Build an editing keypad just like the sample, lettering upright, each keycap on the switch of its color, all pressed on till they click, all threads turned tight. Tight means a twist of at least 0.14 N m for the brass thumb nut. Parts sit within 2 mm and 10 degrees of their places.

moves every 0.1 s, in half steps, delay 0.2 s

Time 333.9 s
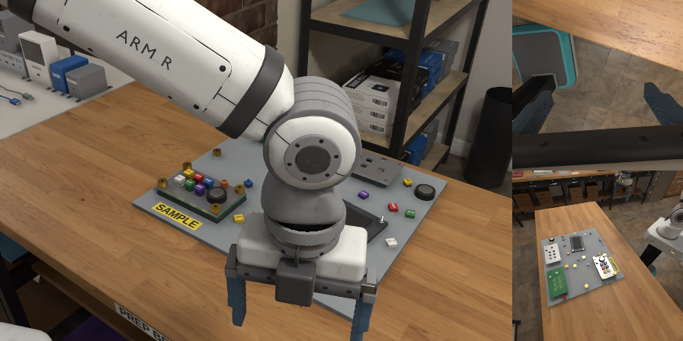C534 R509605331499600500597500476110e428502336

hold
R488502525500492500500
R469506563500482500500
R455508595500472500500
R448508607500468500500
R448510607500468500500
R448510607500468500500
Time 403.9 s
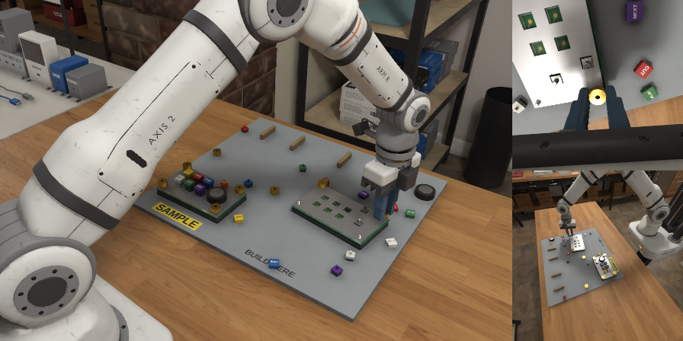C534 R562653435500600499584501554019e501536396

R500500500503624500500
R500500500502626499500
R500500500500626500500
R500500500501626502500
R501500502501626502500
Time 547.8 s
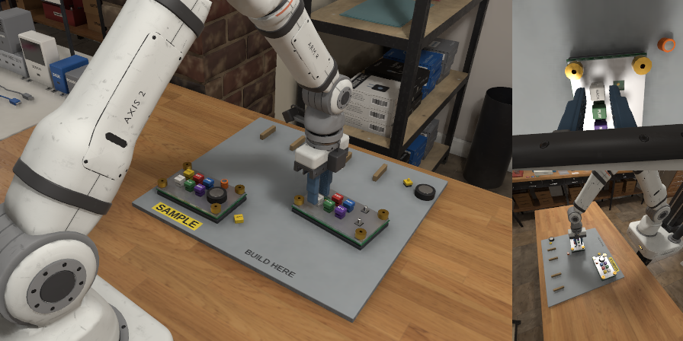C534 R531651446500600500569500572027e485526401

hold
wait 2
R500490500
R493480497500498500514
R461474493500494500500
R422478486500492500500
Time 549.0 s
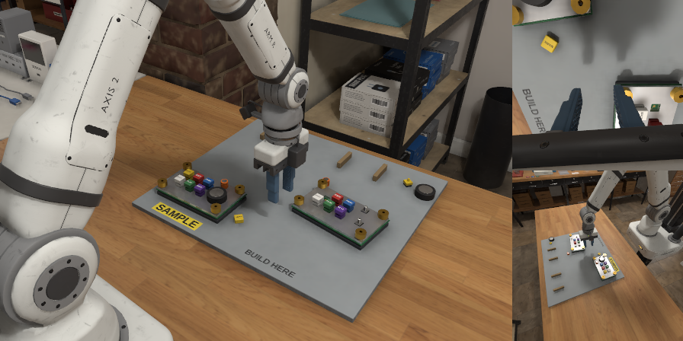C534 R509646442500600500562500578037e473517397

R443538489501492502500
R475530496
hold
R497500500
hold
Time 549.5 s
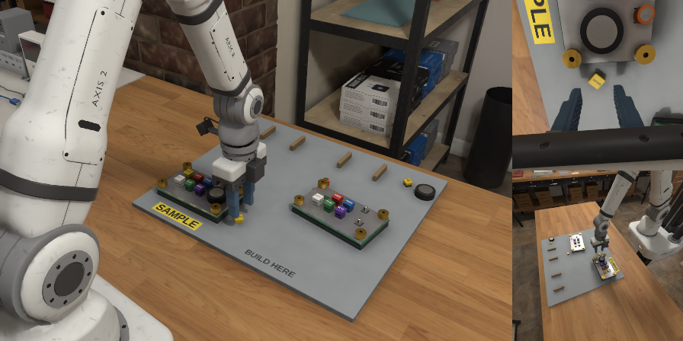C534 R493652439500600499557500582037e465515398

R500504500
R500518500
R500532500
R500532500
R500524500
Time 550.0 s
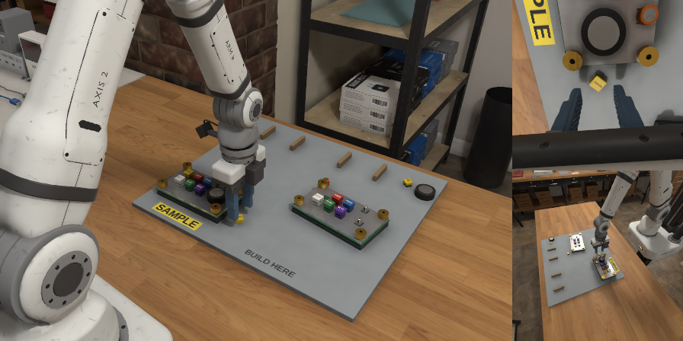C534 R492655439500600500557500582037e466515399

R500514500
R500510500
hold
hold
R500498500500500500475
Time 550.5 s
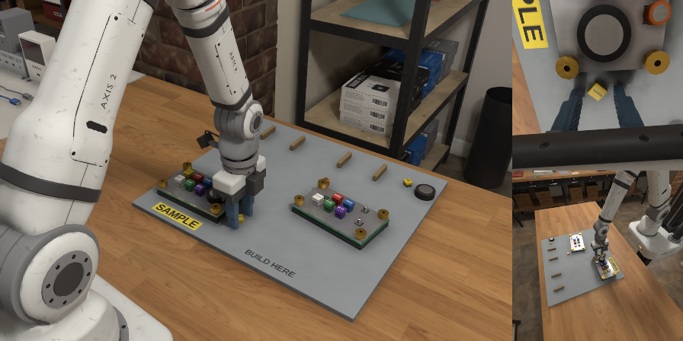C534 R492660439500600499557501582037e469519403

hold
hold
hold
hold
hold
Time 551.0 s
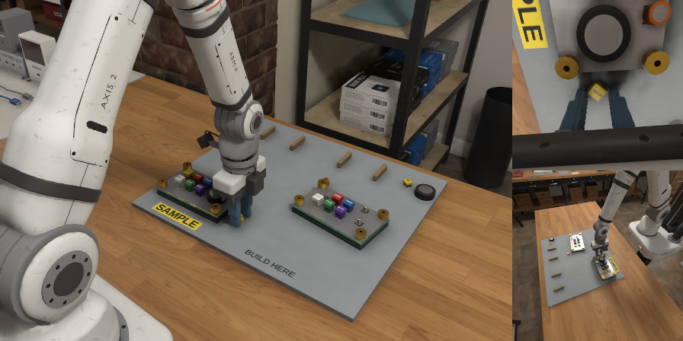C534 R492660439500600499557501582025e469519403

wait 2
R500474500
R503450500500504500500
R522432507500522500500
R546434514500546500500
R577454526500574500500
R599480533500596500500
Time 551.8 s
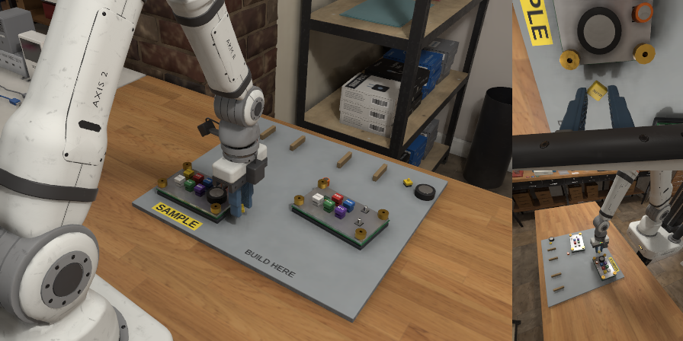C534 R494651440500600500562500579024e466514398

R610496538498606501500
R612498538500608500500
R610496538502608499500
R610496538502608499500
R610498538500608500500
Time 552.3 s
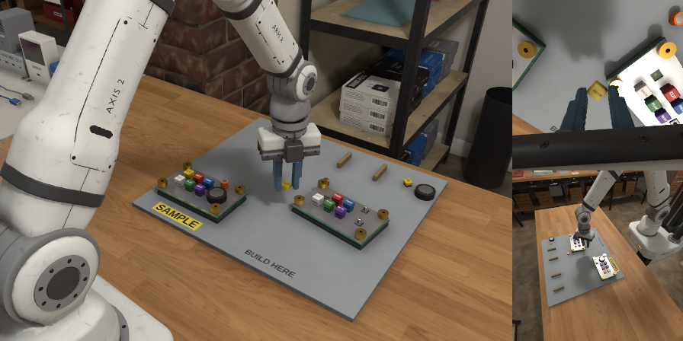C534 R518645448499600499600501509024e476520399

R611498537500608500500
R611496537502608499500
R610496538502608499500
R610496538500608500500
R610498538500608500500
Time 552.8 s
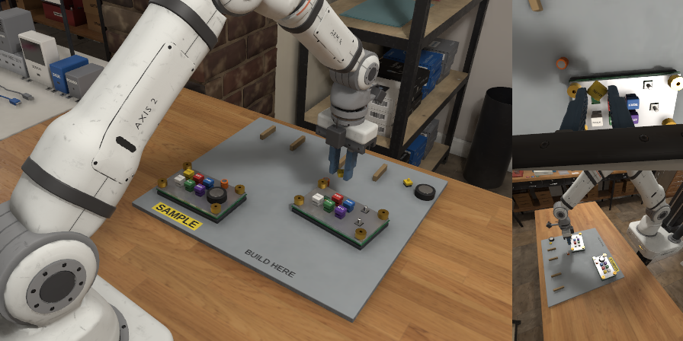C534 R546644457499600500565501424024e491533405

R611498537502608499500
R606500536500604497500
R588510531500586497500
R563522524502562499500
R534518513502534499500
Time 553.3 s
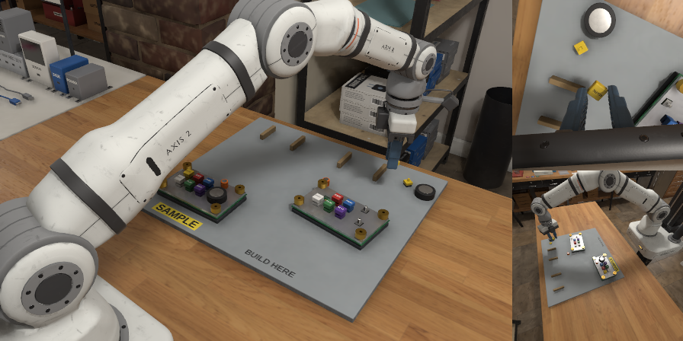C534 R577644467500600500468500405024e508563412

hold
hold
hold
R500520500
R500538500
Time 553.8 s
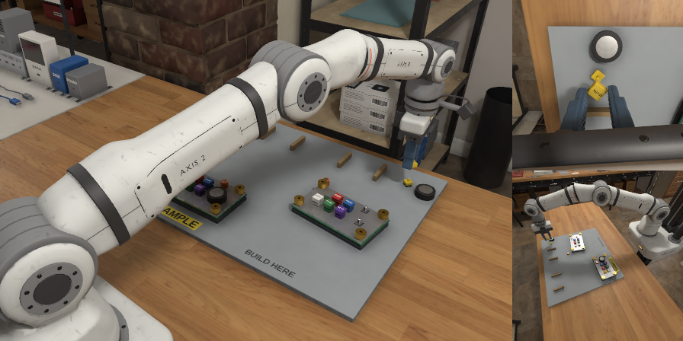C534 R583646470500600501448501414024e511572413

R499542498
R502528499
R500516500
R500510500
R500508500
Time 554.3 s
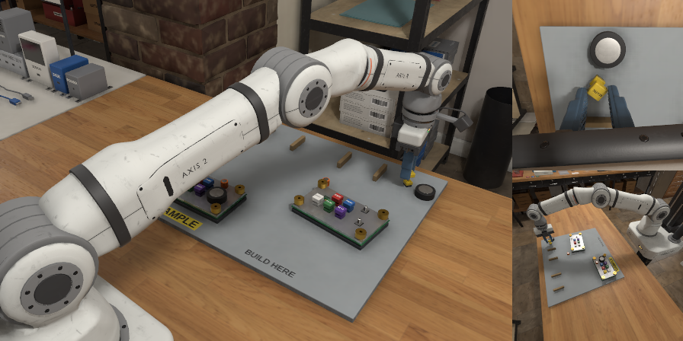C534 R583654470500600500449501414024e512574413

R500508500
R500510500
R500514500
R500520500
R500524500
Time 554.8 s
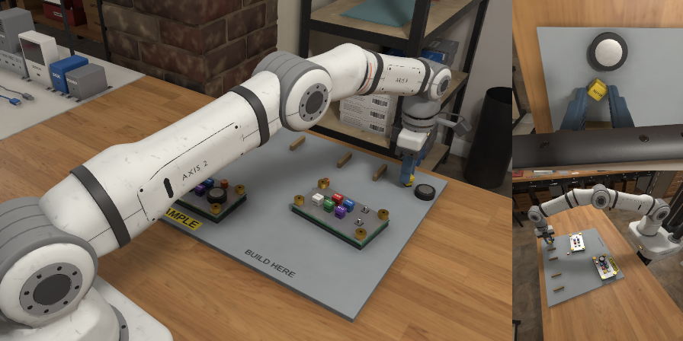C534 R583656470501600501449501414024e512576414

R499524498
hold
hold
R499508498
R499496498
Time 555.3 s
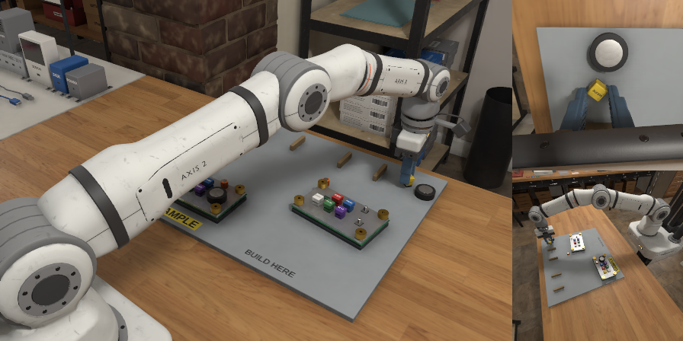C534 R583656470501600501449502414024e512576414

R500478500
R496458498
R485438496500508500500
R470432489500518500500
R443446479500536500500
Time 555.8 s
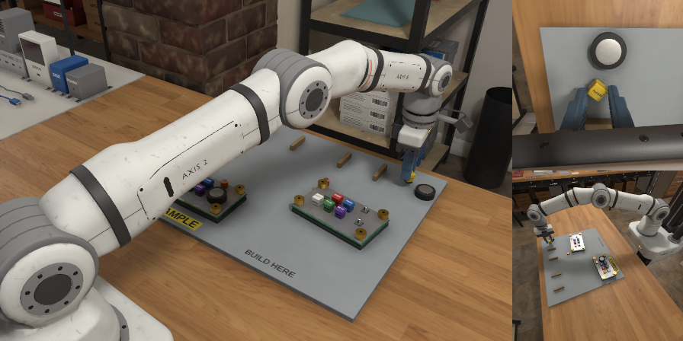C534 R583652470500600501449501414024e511574413

R418470470500550500500
R404486465501558502500
R401492464501558502500
R403494463500560503500
R401494464498560501500
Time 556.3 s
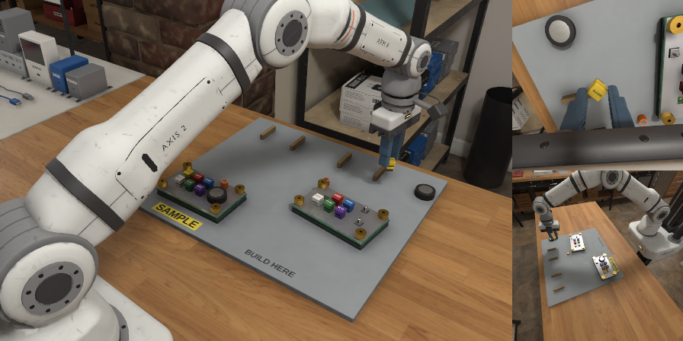C534 R568642464501600501423502436024e501547408

R403494463498560501500
R407498465498556501500
R426510471501546502500
R450522481501532502500
R476518490
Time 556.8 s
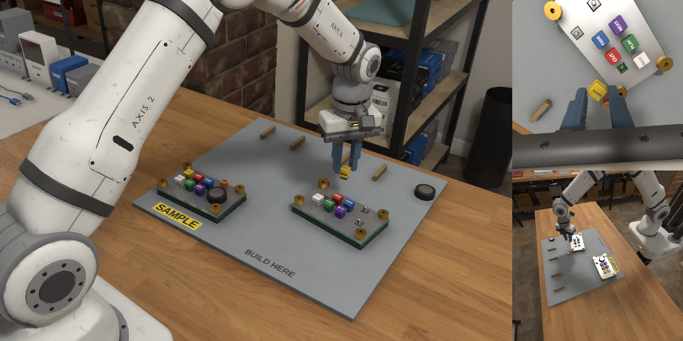C534 R543640455501600500401501483024e487528402

R490508497498506501500
hold
R500500500500500500500
R503502500
R502516499
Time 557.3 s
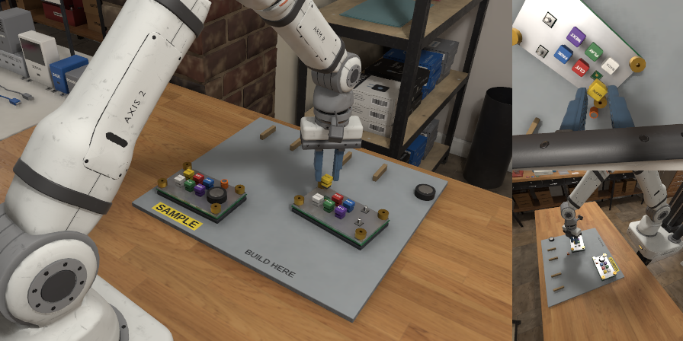C534 R536644453501600500400501498024e484526402

R502530499500502500500
R500532500
R500524500
R500516500
R500512500
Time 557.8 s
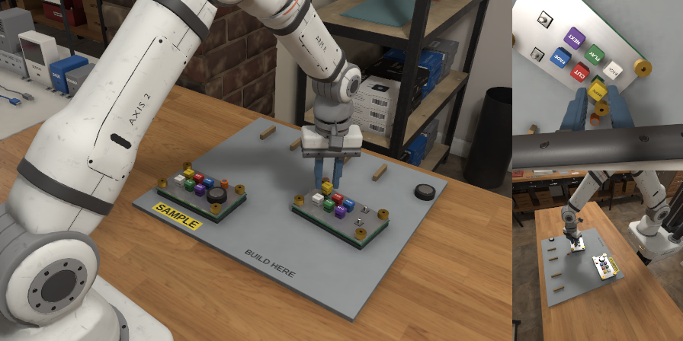C534 R536649453500600500400500499024e486528403

R500508500
R500508500
R500510500
R500514500
R500518500
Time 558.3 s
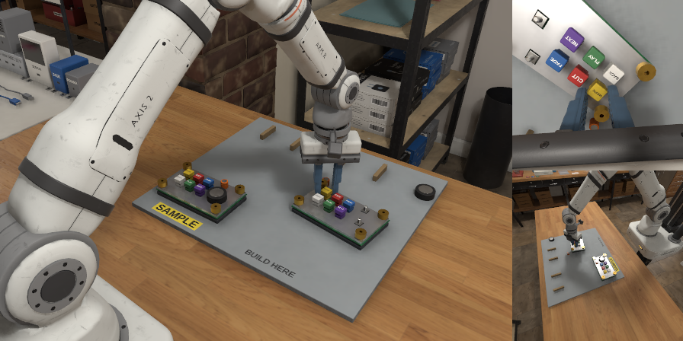C534 R536652453501600500400501499024e487530404

R500524500
hold
hold
hold
R500506500
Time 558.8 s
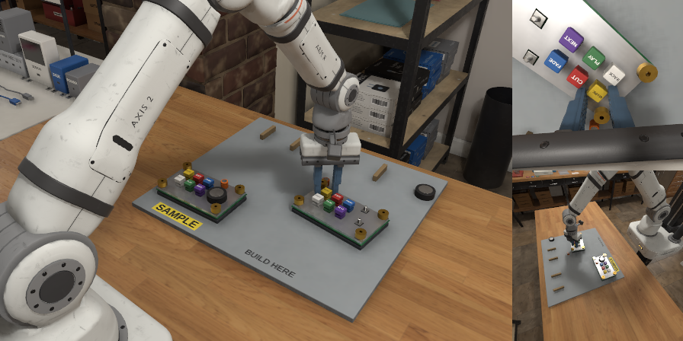C534 R536653453501600500400501499024e488531405

R500496500
R500494500
hold
hold
R500494497500500500510
R500494497500500500506
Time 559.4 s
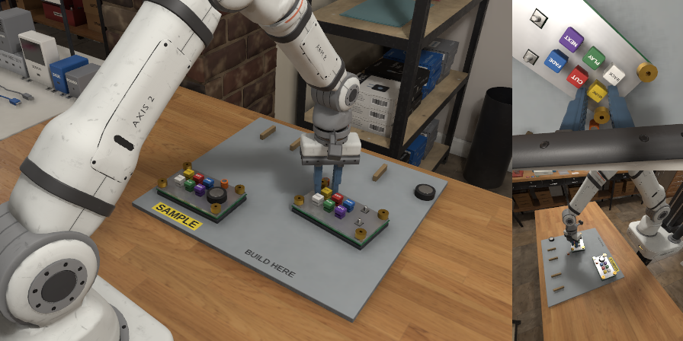C534 R536653453500600500400500499024e487530405

hold
hold
hold
hold
hold
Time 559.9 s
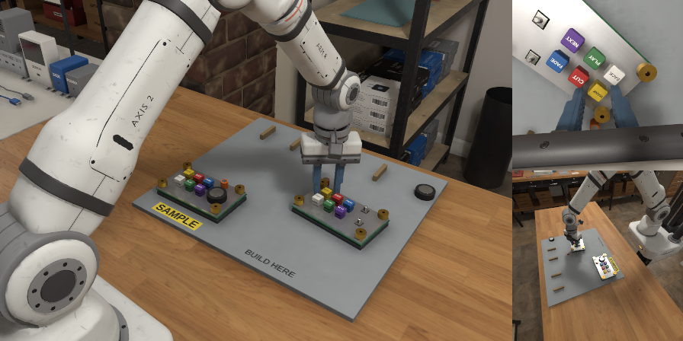C534 R536652452500600500400500499030e487530404

hold
R500488500
R498474501500494500500
R500470503500460500500
R499478506500424500500
R499488506500404500500
R499492506499398498500
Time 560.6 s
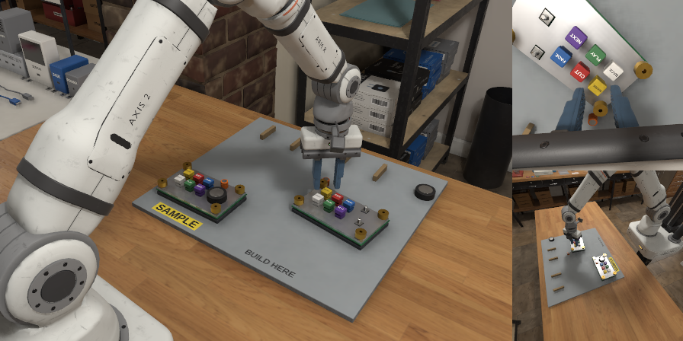C534 R536648453500600500401501488030e486528403

R499494506499398498500
R499496506500398500500
R499498506500396500500
R501500504500396500500
R499500506500396500500
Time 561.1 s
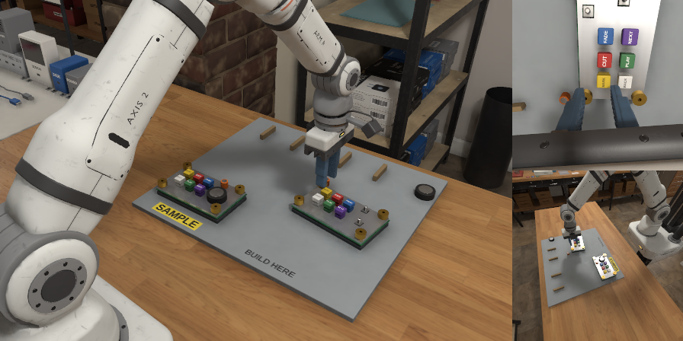C534 R536646454500600501446501416030e485528403

R499500506500398500500
R499498506499398498500
R499498506499396498500
R499498506500396500500
R499500506500398500500
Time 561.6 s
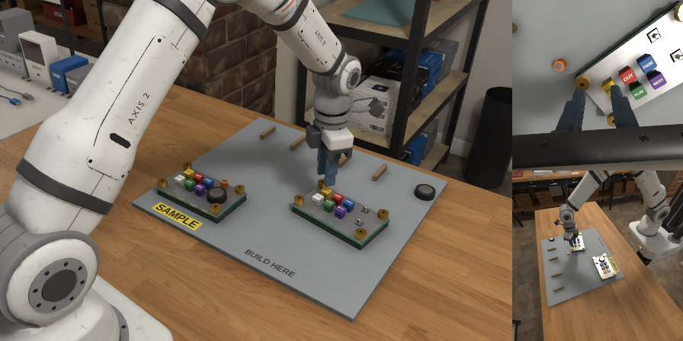C534 R536646456500600501542501409030e485528404

R499500506500398500500
R499500506499396498500
R499498506499396498500
R499498506500398500500
R499498506500398500500
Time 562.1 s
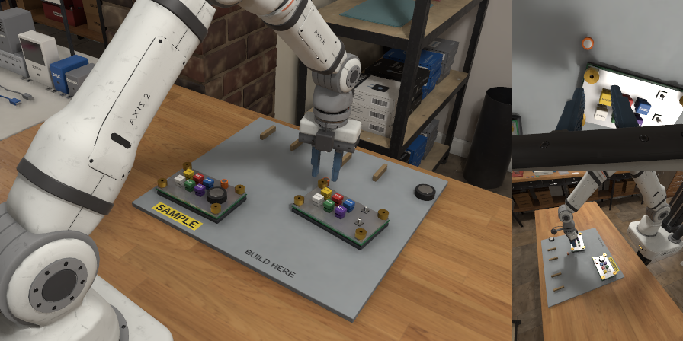C534 R536646457499600500598501478030e485529405

R501498504500396500500
R499498506499396498500
R499498506499398498500
R499500506500398500500
R501500504500396500500
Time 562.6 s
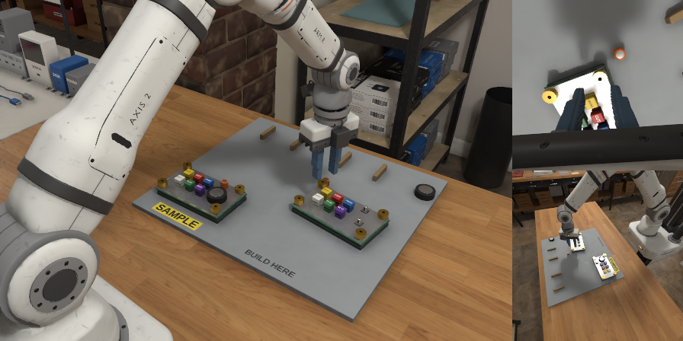C534 R536645459499600499582501557030e485530406

R501500504500396500500
R499500506500400500500
R499504506500410500500
R501506504500424500500
R500504503500452500500
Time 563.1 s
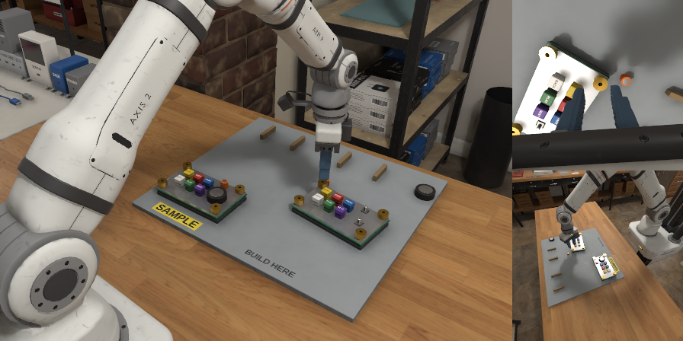C534 R536645460500600499506501600030e485530406

hold
hold
hold
R500520500
R500536500
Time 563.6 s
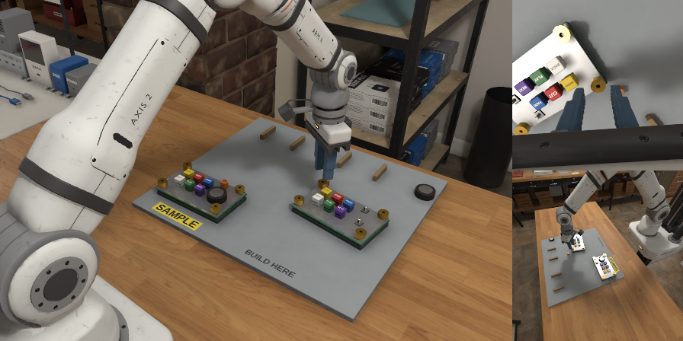C534 R536646461500600499470501595030e485531407

R500538500
R500524500
R499526498
R499528498500500500479
R499528498
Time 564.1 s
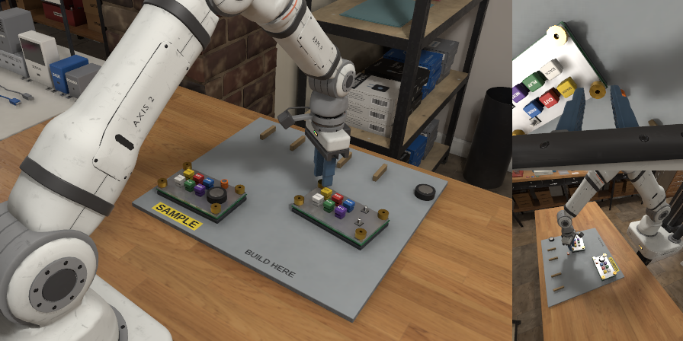C534 R536650461500600499470501595030e487533409

hold
hold
hold
hold
hold
